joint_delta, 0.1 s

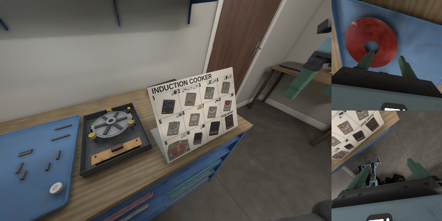R joints 24 128 17 103 130 -92 21, 402 -420 1155, 0 0 -100, 0 -100 0, 110. L joints 107 99 -80 86 -88 90 -84, 338 682 922, -1 0 -100, 95 32 -1, 69. Torso joints 393. Base. Camera 203 -11 1305, 75 -10 -65, -13 -99 0

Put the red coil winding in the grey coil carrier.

L496500496500501493500500 B500500500
